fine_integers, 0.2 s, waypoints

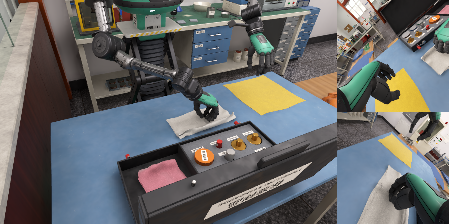R 473 30 14, 0 1 -100, 0 100 1, 0, tips 16 45 120, 21 58 123, 4 60 124, -12 60 122, -28 62 109. L 430 285 145, 3 0 -100, -100 3 -3, 39, tips 14 -20 124, 21 -75 126, 4 -74 125, -12 -74 122, -28 -76 109. Base. Camera 1025 -368 546, -72 33 -61, 41 91 1
47319,3040,1365,8,31393,94,0,1625,4484,12003,2067,5822,12341,394,6029,12359,-1202,5970,12195,-2768,6158,10949,42978,28539,14466,-21720,22448,-278,3946,1444,-1969,12412,2150,-7452,12571,360,-7378,12545,-1248,-7442,12172,-2770,-7629,10943,0,0,0

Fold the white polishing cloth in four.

47236,2887,942,-5,31452,89,719,1504,3755,12371,2067,5929,12448,393,6074,12363,-1202,5656,12196,-2770,5834,10948,43082,28488,14483,-21719,22448,-267,3880,1457,-1944,12413,2147,-7459,12569,364,-7332,12539,-1243,-7393,12169,-2757,-7614,10941,8,-8,-1
